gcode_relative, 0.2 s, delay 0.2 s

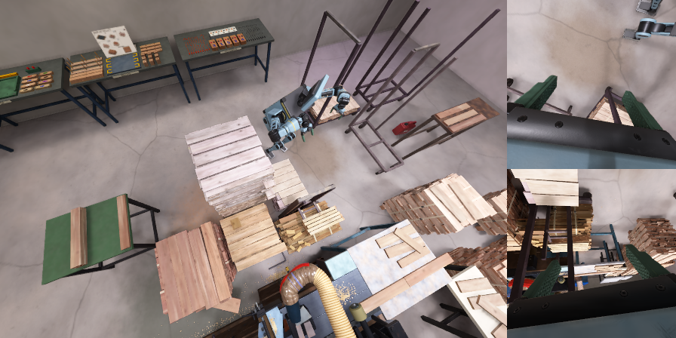R 463 -202 347, 61 -1 -79, 0 100 -1, 110. L 427 326 247, 0 0 -100, -100 0 0, 110. Base. Camera 824 -1241 1716, -30 27 -92, 64 77 2

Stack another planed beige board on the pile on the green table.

M100 (base) 18.0 15.4 -0.1
